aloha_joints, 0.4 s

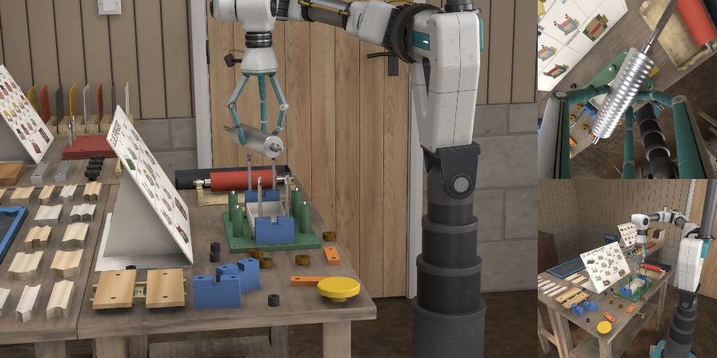R joints 110 51 -99 120 -78 89 50, 396 -144 199, 0 0 -100, -95 -32 0, 43, tips 0 -43 199, 16 13 197, -15 14 198. Torso joints 331. Base. Camera 630 1811 588, -12 -96 -24, -99 13 -2
[1.923, 0.889, -1.720, 2.096, -1.370, 1.556, 0.870, 0.25, 0.000, -0.043, 0.199, 0.016, 0.013, 0.197, -0.015, 0.014, 0.198, 0.331, 0.000, 0.000, 0.000]

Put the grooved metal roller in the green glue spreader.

[1.893, 0.719, -1.759, 2.100, -1.407, 1.460, 1.367, 0.16, 0.000, -0.010, 0.192, 0.014, -0.009, 0.193, -0.015, -0.008, 0.193, 0.330, 0.000, 0.000, 0.000]
